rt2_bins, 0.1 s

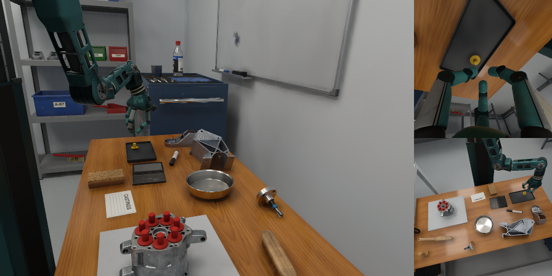R 223 353 98, -24 -7 -97, -95 -20 25, 24, tips 0 -20 153, 18 10 152, -18 10 153. Base. Camera 332 -762 427, 18 93 -31, 98 -17 3

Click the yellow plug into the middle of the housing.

0 127 128 123 128 128 128 214 128 128 128 128 128 128 128 128 128 128 128 128
